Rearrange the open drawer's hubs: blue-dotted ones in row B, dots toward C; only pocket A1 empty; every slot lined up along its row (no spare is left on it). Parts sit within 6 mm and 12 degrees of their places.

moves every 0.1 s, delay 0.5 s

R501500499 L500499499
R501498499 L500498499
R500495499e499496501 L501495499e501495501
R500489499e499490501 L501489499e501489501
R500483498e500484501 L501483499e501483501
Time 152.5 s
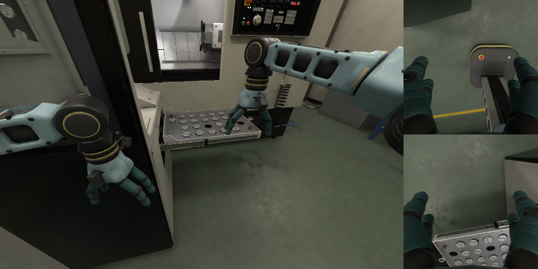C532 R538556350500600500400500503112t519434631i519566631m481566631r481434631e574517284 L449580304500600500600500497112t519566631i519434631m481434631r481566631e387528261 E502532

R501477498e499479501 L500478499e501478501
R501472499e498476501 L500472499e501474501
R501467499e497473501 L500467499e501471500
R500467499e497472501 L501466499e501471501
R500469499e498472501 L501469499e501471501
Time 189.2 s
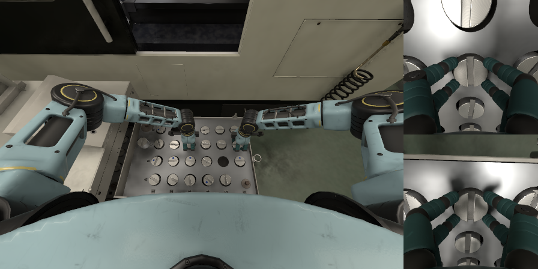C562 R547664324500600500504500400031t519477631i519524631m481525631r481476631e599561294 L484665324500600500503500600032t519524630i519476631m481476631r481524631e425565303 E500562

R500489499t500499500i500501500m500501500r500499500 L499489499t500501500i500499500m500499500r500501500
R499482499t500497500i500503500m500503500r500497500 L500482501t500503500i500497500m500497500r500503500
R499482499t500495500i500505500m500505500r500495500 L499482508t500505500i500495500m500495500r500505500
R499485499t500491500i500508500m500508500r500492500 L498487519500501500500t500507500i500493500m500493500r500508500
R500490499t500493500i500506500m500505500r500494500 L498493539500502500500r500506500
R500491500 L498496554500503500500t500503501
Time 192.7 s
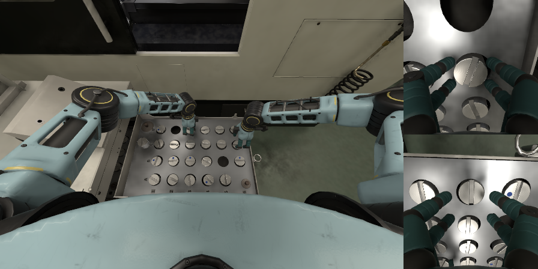C562 R547653324500600500504500400050t519467631i519533631m481533631r481467631e603555293 L483665346500600500509500600038t519527631i519473631m481471631r481528631e434569303 E500562

Lt500491498i500514497m500513497r500488497
Lt500492498i500513497m500512497r500488497
L500500499500497500500
L500498500500492500500
L500497501500484500500
L500497502500475500500
L500498502500472500500
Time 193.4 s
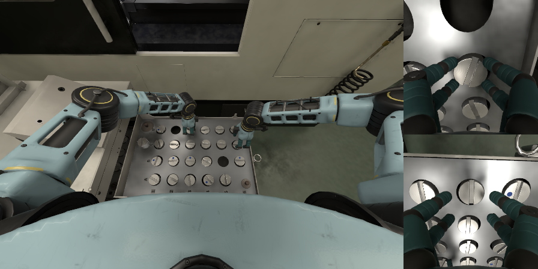C562 R547653324500600500504500400050t519467631i519533631m481533631r481467631e603555293 L483665346500600500509500600032t519524631i519475631m481475631r481524631e434569303 E500562

L500500501501475500500
L500500500501482500500
R500499499
hold
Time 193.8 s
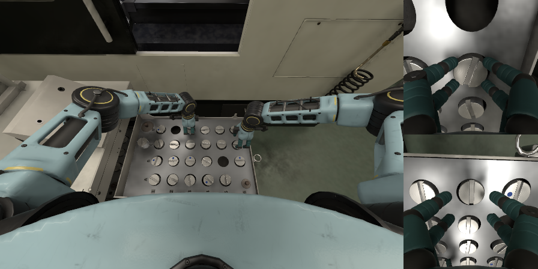C562 R547653323500600500504500400050t519467631i519533631m481533631r481467631e603555292 L483664346500600500494500600032t519523631i519475631m481475631r481524631e434569303 E500562

hold
hold
hold
R499499499 Lt500497499i500506499m500506499r500495499
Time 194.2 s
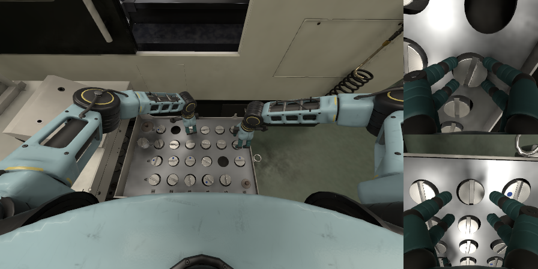C562 R547653323500600500504500400050t519467631i519533631m481533631r481467631e603555292 L483665346500600500471500596032t519523631i519475631m481475631r481524631e434570303 E500562

R499498499 L499497499t500499500i500499500m500499500r500499500
L499489499t500502500i500498500m500498500r500502500
R499500498500501500500 L498482498500499500500t500504500i500496500m500496500r500504500e494487503
R496501490500507500500 L491481490500495500500t500509500i500493500m500493500r500509500
R491503479500515500500 L481486479500490500500i500494500m500494500
R483505461500526500500 L464493460500482500500
R476507445500535500500 L449497443499476500500r500502500
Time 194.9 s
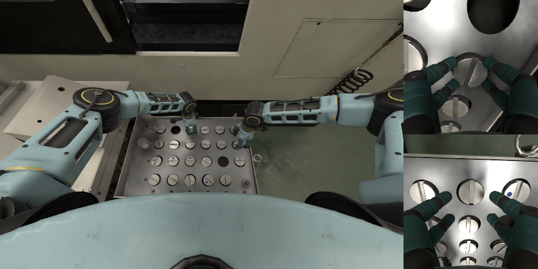C562 R547652323500600500504500400050t519467631i519533631m481533631r481467631e603555292 L483664346500600500470500595034t519524631i519474631m481474631r481524631e434569303 E500562

R471508433500540500500 L438499430499472499500e429483475
R469508428500543500500 L434499425499471499500
R469509427500544500500e488529502 L434500422498470499500e428493454
R470508430500544500500 L437500424498470500500e432501444
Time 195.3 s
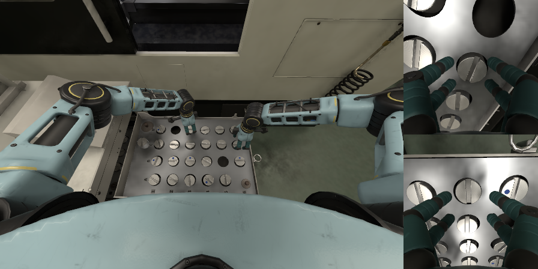C562 R546653320500600500494500400050t519467631i519533631m481533631r481467631e603556292 L480659343500600501464499593048t519532631i519468631m481468631r481532631e425563303 E500562

R475507441500544501500 L448500437498469500500
R481506456500543501500 L461501453499470500500
R489509474500538501500 L477506472499474500500
R496514487499530500500 L489512486499480501500
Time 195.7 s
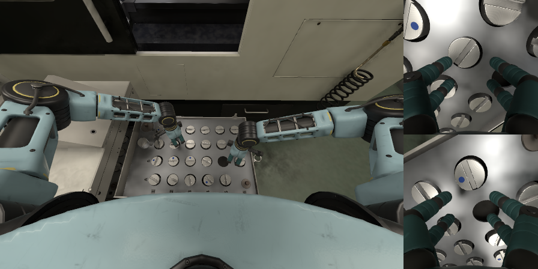C562 R537656299500600500452500412050t519467631i519533631m481533631r481467631e602564292 L461658321500600502437499578050t519533631i519467631m481467631r481533631e401558293 E500562

R500517495499519500500 L496516495499488501500
R501517498 L499517498
R500512499 L500512498
hold
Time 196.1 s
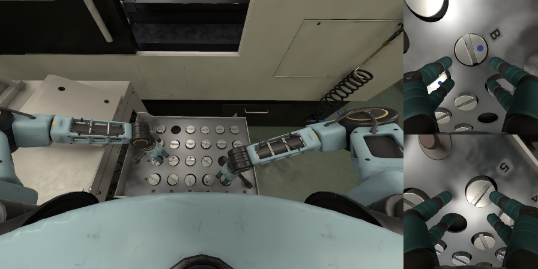C562 R530658281500600500416501446050t519467631i519533631m481533631r481467631e599574291 L445659302501600501415500552050t519533631i519467631m481467631r481533631e387559277 E500562

R500502499
hold
Rm500501500
hold
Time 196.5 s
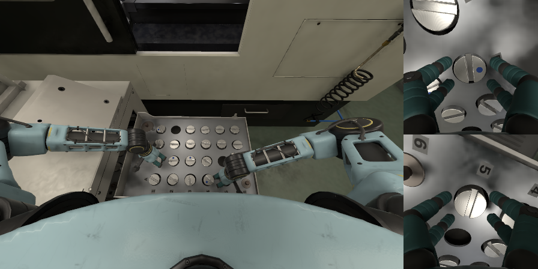C562 R529664279501600499406500465050t519467631i519533631m481533631r481467631e598578289 L443664300500600500408500540050t519533631i519467631m481467631r481533631e387562277 E500562

Rt499505500i500495500m500495500r500505500 Lt500495500i500505500m500505500r500495500
hold
Rt500505500 Lt500495500m500505500
Rt500505500i500495500m500495500r500505500 L500501500t500495500i500505500m500505500r500495500
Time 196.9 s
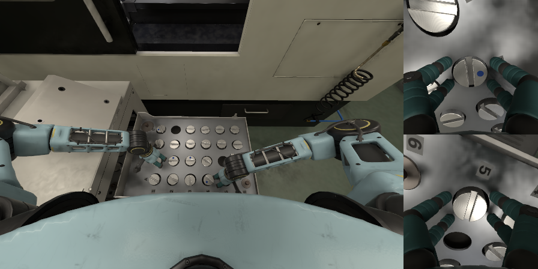C562 R529664279500600500406500465050t519467631i519533631m481532631r481467631e598578289 L443664300500600500408500540050t519533631i519467631m481467631r481533631e387562277 E500562

Rt500504500i500495500m500495500r500505500 Lt500495500i500505500m500505500r500495500
Rt500499500i500495500m500495500 Lt500495500i500505500m500505500r500495500
Rt500498500i500495500m500495500r500505500 Lt500498500i500505500m500505500r500495500
Ri500495500m500499500r500499500 Lt500501500i500501500m500501500r500495500
Rt500501500i500498500m500498500r500502500 Lt500499500i500502500m500502500r500499500
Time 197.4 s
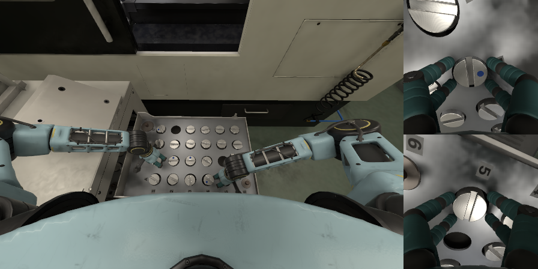C562 R529664279500600500406500465041t519473631i519529631m481529631r481472631e598579289 L443664300500600500408500540040t519527631i519471631m481471631r481529631e387562278 E500562

Rt500505499i500493498m500493498r500507498 Lt500495498i500507498m500507498r500494498
Rt500509499i500488497m500488497r500513497 Lt500491498i500512497m500512497r500489497
Li500513497m500513497r500488497
R501500500501494500500t500506499i500489497m500489497 L500500499500504500500
R500498499501484500500 L500498500500513500500i500512497m500512497e499503497
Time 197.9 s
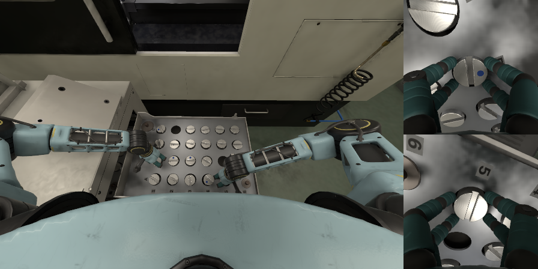C562 R529664279500600500406500465036t519473631i519525631m481526631r481474631e598579289 L443664300500600500408500540036t519525631i519473631m481474631r481525631e387562278 E500562

R500497499500470500500 L500497500500525500500
R499497499500455500500i500489497 L500497500500538500500
R499497498500444500500e487481519 L501497500501547500500e500498501
R499498498500438500500 L501498501501552500500
R500499498500436500500e489485514 L501499500500554500500
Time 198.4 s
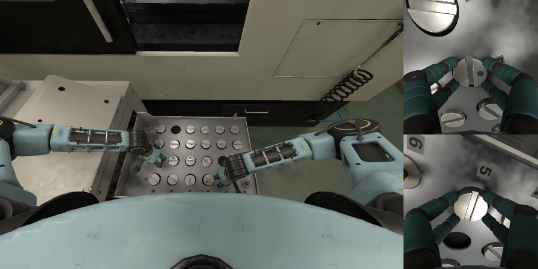C562 R529664279500600500409500460032t519476631i519524631m481524631r481476631e598578289 L443664300500600500410500544032t519523631i519475631m481475631r481524631e387563277 E500562

R500499498500436500500e494494506 L501499501500555500500e501501501
R500500498500441500500e496497503 L501499501500550500500
R500501498500451500500e499501500 L501501500500542501500
R500502499500465500500e501503498 L500501500501530500500
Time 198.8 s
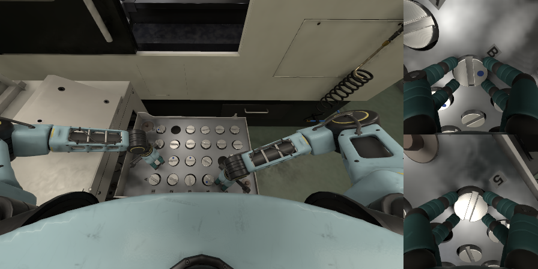C562 R528664278500600500445500417032t519476631i519524631m481524631r481476631e594573294 L443664300500600500441500581032t519523631i519475631m481475631r481524631e387562277 E500562

R500501499500480500500
hold
L501499499500502500500
hold
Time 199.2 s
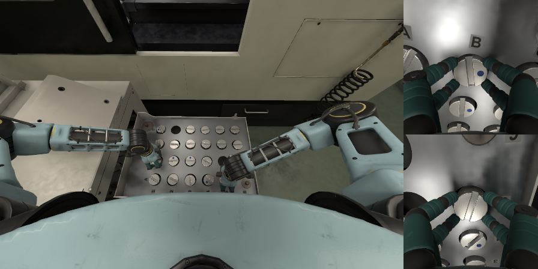C562 R528664278500600500509500400032t519476631i519524631m481524631r481476631e592571296 L443664301500600499494501600032t519523631i519475631m481475631r481524631e388562278 E500562

hold
hold
hold
R501500499
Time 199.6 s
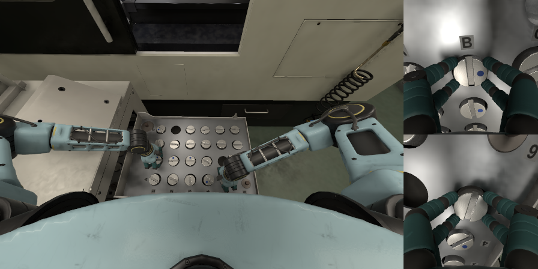C562 R528664278500600500527500404032t519476631i519524631m481524631r481476631e592572296 L443665301500600500509500600032t519523631i519475631m481475631r481524631e388562278 E500562

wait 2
R501499499t500503499i500494499m500495499r500506499 Lt500496499i500506499m500506499r500494499
R501496499t500500501i500501500m500501500r500501500 L500495499t500501500i500499500m500501500r500500501
R501489499t500498500i500502500m500502500r500498500 L500477499t500502500i500498500m500498500r500502500
R500482499t500496500i500504500m500504500r500496500 L500459499500498500500t500504500i500496500m500496500r500504500
R499482499501498500500t500492500i500508500m500507500r500492500 L499460501500490500500t500508500i500492500m500492500r500508499
R497487499500496500500t500493500i500507500r500493500 L497473503500478500500i500494500m500493500
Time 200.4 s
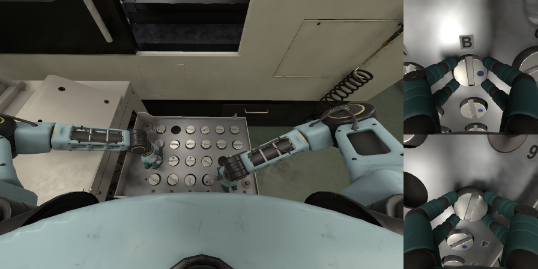C562 R528664278500600500527500404032t519476631i519524631m481524631r481475631e593572296 L443665301500600500509500600032t519524631i519475631m481475631r481524631e388562278 E500562

R493493500500494500500 L493487507500461501500
R489497500500492500500r500498500 L490494512500447500500t499502500m500498500r500502500
R487499500500490500500 L487497514500439500500
R487500499500489500500 L487497514500435500500
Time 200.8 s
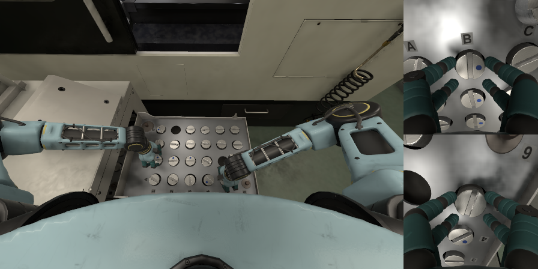C562 R528660278500600500527500404041t519471631i519528631m481528631r481472631e594570296 L443655301501600500506500600041t519528631i519471631m481471631r481528631e385558275 E500562

R487500499500489500500 L486497515500434500500
R487500499500489500500 L487497514500434500500
R487499499500490500500 L486498515500434500500e498499497
R487499499500490500500 L487498515500434500500
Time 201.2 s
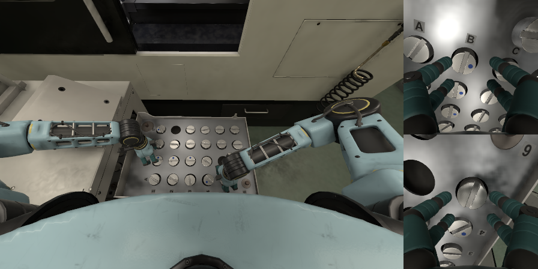C562 R525658278500600500535500406050t519467631i519533631m481533631r481467631e591569298 L440652304500600500456500590050t519533631i519467631m481467631r481533631e383558272 E500562

R487500499500489500500 L486498516500434500500
R487500499500489500500 L487497515500433500500
R487500499500489501500 L487497515501433500500
R487499500500490501500 L487497515501433500500
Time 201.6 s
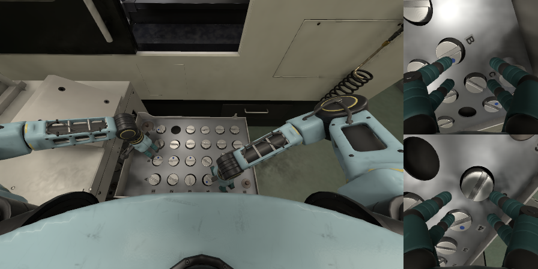C562 R521659278500600500546500411050t519467631i519533631m481533631r481467631e586570300 L436651309500600500406500535050t518533631i519467631m481467631r481533631e382559270 E500562

R487499500500490500500 L487497515500434500500
R486499499500489500500 L487497515500434500500e501500502
R486500499501489500500 L487498514500434500500e501500502
R487500499501489501500 L487497514501435501500e501499502
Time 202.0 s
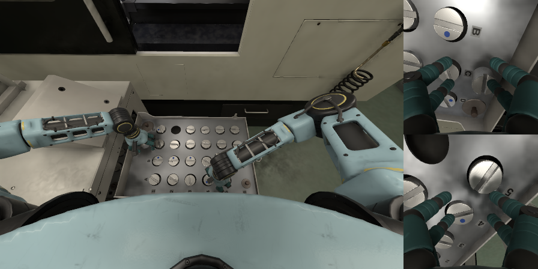C562 R517659278500600500557499418050t519467631i519533631m481533631r481467631e580570302 L431650315500600500408500461050t518533631i519467631m481467631r481533631e382559269 E500562

R490500499500489501500 L490498511500444500500
R493501500500490500500 L492498509501456500500
R496506499500491500500 L496499505500473500500
R499512499500493500500
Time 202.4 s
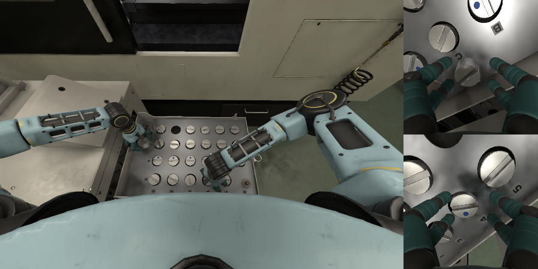C562 R512658278500600500566499425050t519467631i519533631m481533631r481467631e575570304 L427650320500600500460500408050t518533631i519467631m481467631r481533631e382559269 E500562

R500516499 L500499500500495500500
R501516499 L501498499
R501512499
hold
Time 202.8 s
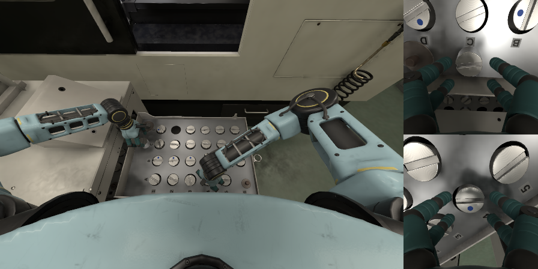C562 R509660278500600500576500434050t519467631i519533631m481533631r481467631e571570304 L423650323500600500516499401050t518533631i519467631m481467631r481533631e382560269 E500562

hold
hold
L500507500
L500514500
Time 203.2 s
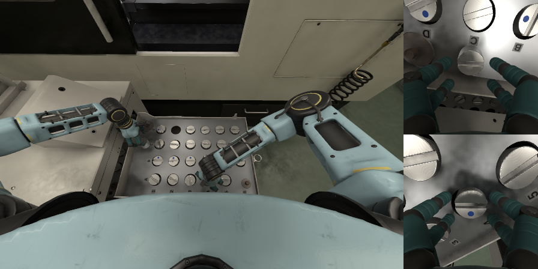C562 R509664278500600500577499436050t519467631i519533631m481533631r481467631e570572304 L423649323500600500518499402050t518533631i519467631m481467631r481533631e382560269 E500562

Rr500499500 L499520500
L499522500
L499519500
L500514499
hold
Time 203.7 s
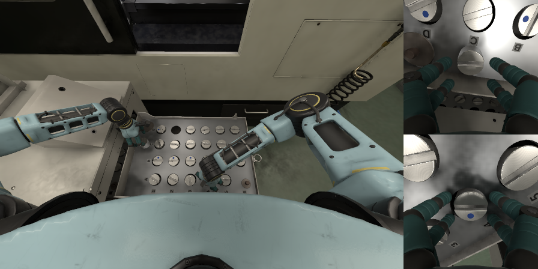C562 R509665278500600500577500436050t519467631i519533631m481533631r481467631e570572304 L423650324500600500518500402050t518533631i519467631m481467631r481533631e382560270 E500562

L501503499
hold
Rt499500500
hold
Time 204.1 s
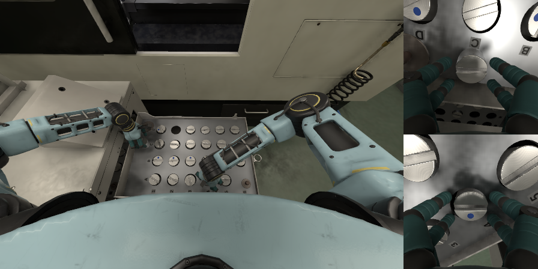C562 R509665278500600500577500436050t519467631i519533631m481533631r481467631e570572304 L423657324501600499518499402050t518533631i519467631m481467631r481533631e384563271 E500562

Rr500498500
Rt500505500i500495500m500495500r500505500 Lt500495500i500505500m500505500r500495500
hold
Ri500495500 Lt500495500i500505500m500505500r500495500
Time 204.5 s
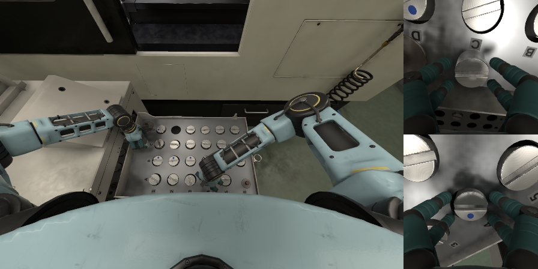C562 R509665278500600500577500436050t518467631i519533631m481533631r481467631e570572304 L423659324500600500518500402050t518533631i519467631m481467631r481533631e384563271 E500562

Rt500505500i500495500m500495500r500505500 Lt500495500i500505500m500505500r500495500
Rt500505500i500495500m500495500r500505500 Lt501500500i500505500m500505500r500495500
Rt500505500i500495500m500495500r500505500 Lt500501500i500505500m500506500r500495500
Rt501500500i500499500m500495500r500505500 Li500501500m500506500r500495500
Rm500500501r500505500 Lm500502500r500499500
Rm500501500r500505500 Lt500496499i500506498m500505498r500495498
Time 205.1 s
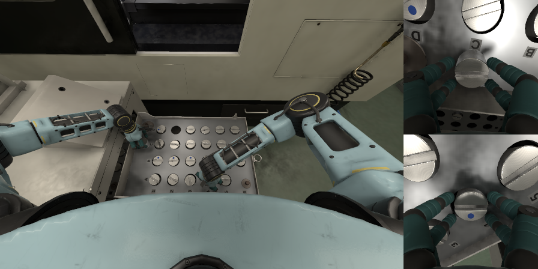C562 R509665278500600500577500436042t518471631i519529631m481528631r481471631e570572304 L423659324500600500518500402041t518528631i519472631m481471631r481529631e384563271 E500562

Rt500504499i500495499m500495499r500504499 Lt500492499i500511497m500510497r500490497
Rt500508498i500489497m500490497r500509497 Li500511497r500489497
Rt500509498i500486496m500487496r500512496 Lt500496499i500508498m500508498r500491498
R501496499500503500500i500487497 L501497499r500492498
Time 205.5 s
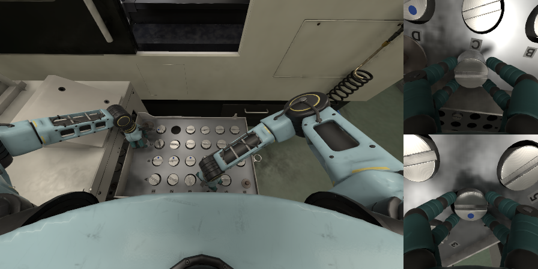C562 R509665278500600500577500436039t519473631i519528631m481525631r481476631e570572304 L423659324500600500518500402037t518528631i519474631m481476632r481525631e384563271 E500562

R501486500500510500500m500489497 L501492499i500508498
R501477500500520500500 L501487499
R501470499501530500500 L501484499
R503471501501537500500 L504484501500503501500
R506476506500540500500 L512487506500509501500
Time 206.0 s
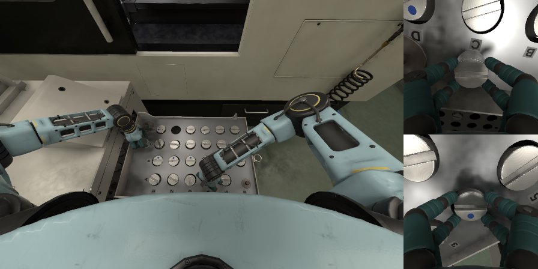C562 R509665278500600500577500436034t519475631i519526631m481523631r481477631e570572303 L423659324500600500518499402034t519526631i519476631m481477631r481524631e384563271 E500562

R513485514500541500500 L526491514500517500500t500495499i500510498m500509497r500490498e513501521
R521492524500542500500 L543495523500526500500t500494499i500511497m500511497r500489497e524504534
R527497531500542500500 L556497530500532500500i500512497r500488497e534506543
R530498535500542500500 L562497534501536500500i500511497e542508546
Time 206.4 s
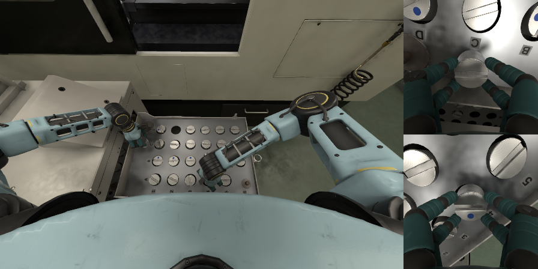C562 R509656278500600500555500417034t519475631i519526631m481523631r481477631e574571303 L423655324500600500518500402034t519526631i519476631m481477631r481524631e383562270 E500562

R532499535500542500500 L564498535501537500500e548510544
R532499535500542500500 L565498535501537500500e553510541
R528500531500542499500 L559498531501537500500e552509535
R523501525501542499500 L547499524501537500500e543505526
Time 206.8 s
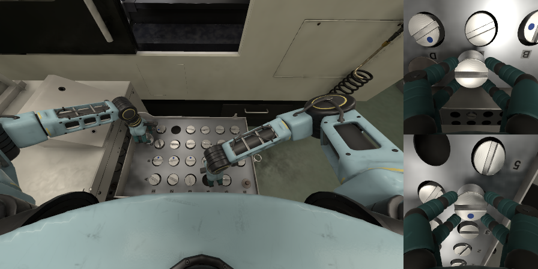C562 R514652285500600500511500401034t519475631i519526631m481523631r481477631e584570300 L434653330500600499493499400034t519526631i519476631m481478631r481524631e389563280 E500562

R515503517501542499500 L531502515501537499500
R508508508501542500500 L516507508501537499500
R503512503500542500500 L507512503501537499500
R501515500500542500500 L502515500501537500500
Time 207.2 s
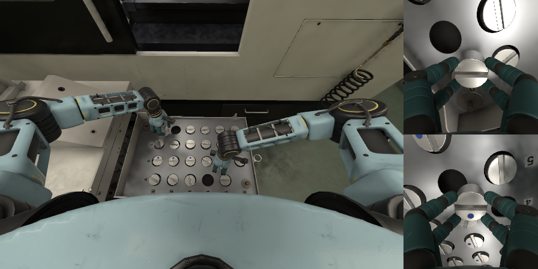C562 R525652297500600499458499409034t519475631i519526631m481523631r481477631e595569295 L456653343500600499448499415034t519526631i519476631m481478631r481524631e405566293 E500562

R500517499500542500500 L500517499500537500500
R500518499501543500500 L500518499500537500500
R500518499501539500500 L500518499500534500500
R501517499501532500500 L500517499500529500500e510506502
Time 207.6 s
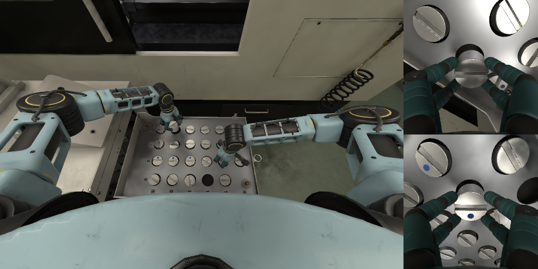C562 R527654301500600500424500435034t519475631i519526631m481523631r481477631e598572292 L462655347500600500420500440034t519526631i519476631m481478631r481524631e413567297 E500562

R500513499500522500500 L500512499501520500500
R500507499500513500500 L500507499501511500500
R500502499 L500502499
hold
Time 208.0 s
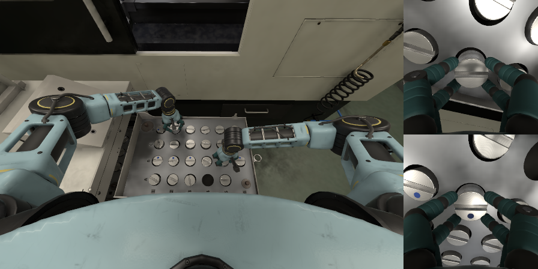C562 R528661301500600500403500477034t519475631i519526631m481523631r481477631e598577289 L462661347500600499403500477034t519526631i519476631m481478631r481524631e415570297 E500562

hold
hold
Rt500503500i500494499m500495499r500505499 Lt500497500i500506499m500505499r500494499
R500497499t500499500i500499500m500499500r500499500 L500496499t500499500i500499500m500499500r500499500
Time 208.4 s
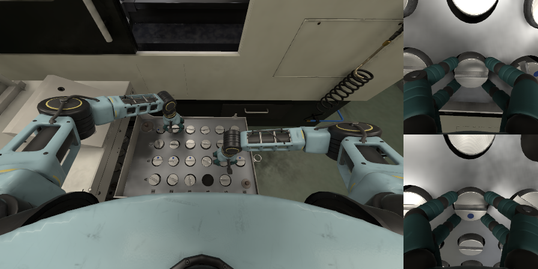C562 R528664301500600500400500497034t519475631i519526631m481523631r481477631e597580288 L462664347500600500400500495034t519526631i519476631m481478631r481524631e417571298 E500562

R500490499t500498500i500502500m500502500r500498500 L500489499t500502500i500498500m500498500r500502500
R498482499500498500500t500496500i500504500m500504500r500496500e502491504 L499482497t500504500i500496500m500496500r500504500
R491482499500492500500t500493500i500507500m500509500r500492500e496491509 L492482489500499500500t500508500i500493500m500491500r500508500
R480487499500482500500t499495500r500492500 L481486478500497500500t500505500i500493500
R461493498500470500500i500504500 L462493459499494500500i500495500
R447496497500459500500 L449497444499492500500
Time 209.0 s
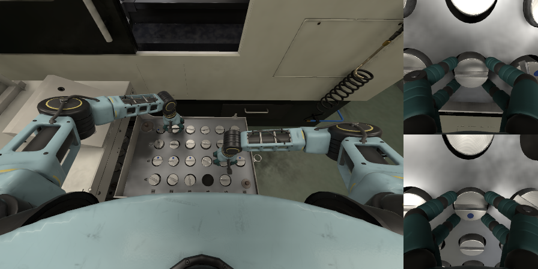C562 R528663301500600500400500498037t519473631i519527631m481524631r481475631e597580288 L462663347500600500400500495037t519527631i519474631m481476631r481525631e416571298 E500562

R448498497500452500500 L450499443499491500500
R458500497500451500500 L460500453499490500500
R476506498501457501500 L477506471499492500500
R489512499500466501500 L490512485499493500500e494501493
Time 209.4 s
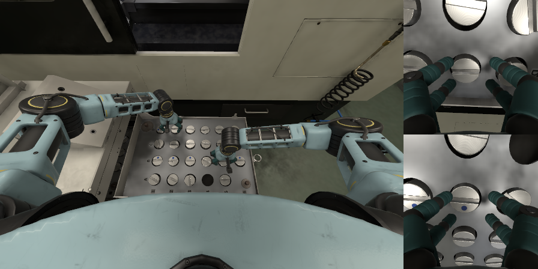C562 R522659301500600500402500481049t519468631i519533631m481532631r481468631e593578292 L457659341500600501400500492049t519533631i519468631m481468631r481532631e407567295 E500562

R497516499500478501500 L497516494
R500516499t500499500 L499516498
R501512499 L500512498
hold
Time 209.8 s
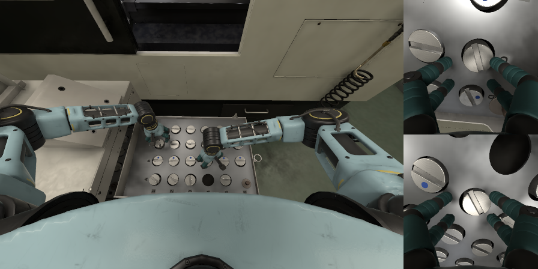C562 R508659300501600500425500434049t518468631i519533631m481533631r481467631e580579299 L444659326500600501402500482050t519533631i519467631m481467631r481533631e393565283 E500562

hold
hold
Rt500505500i500495500m500495500r500505500 Lt500495500i500505500m500505500r500495500
hold
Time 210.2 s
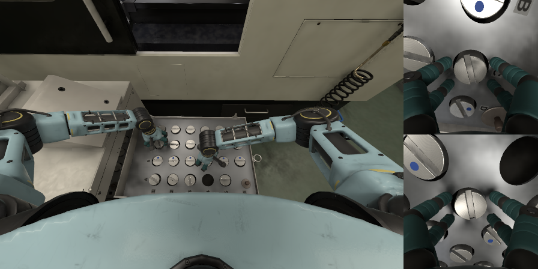C562 R507664300500600499439500420050t518467631i519533631m481533631r481467631e577580298 L442664324500600500402500478050t519533631i519467631m481467631r481533631e394566283 E500562

Rm500495500 Lt500495500
Rt500505500i500495500m500495500r500505500 Lt500495500i500505500m500505500r500495500
Rt500505500i500495500m500495500r500505500 Lt500495500i500505500m500505500r500495500
Rt500505500i500495500m500495500 Lt500495500i500505500m500505500r500495500
Rt500505500i500495500m500501500r500505500 L500501500t500495500i500505500m500505500r500495500
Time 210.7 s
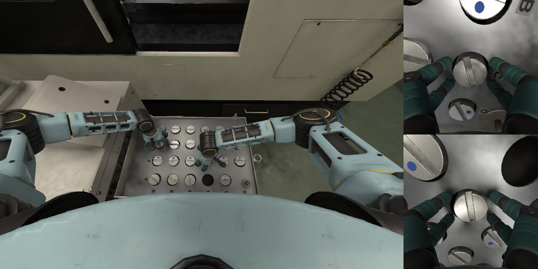C562 R507665300500600500439500420047t518469631i519532631m481531631r481468631e577580299 L442665324500600500402500478046t519531631i519469631m481468631r481532631e394567284 E500562

Rt500499500i500495500m500501500r500499500 Lt500501500i500500499m500501500r500495500
Rt500501500i500498500m500498500r500501500 Lt500501500r500495500
R500501499t500504499i500493498m500491498r500506499 Lt500496499i500505499m500505499r500495499
Rt500508498i500489497m500487497r500512497 Lt500492498i500511498m500511497r500490497
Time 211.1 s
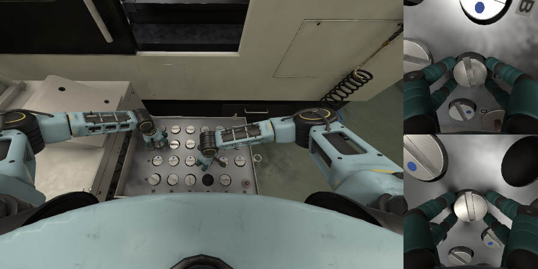C562 R507665300500600500439500420037t518474631i519528631m481526631r481473631e577580299 L442665324500600500402500478035t519525631i519473631m481473631r481528631e394567284 E500562

Rt500509498i500488497r500513497 Lt500491497i500514497m500514496r500488496
R500499499 L500500499500499500500t500492498m500513497r500488497
R500491499500499500500t500507498m500489497 L500498499500494500500
R500482499500496500500 L500497499500486500500
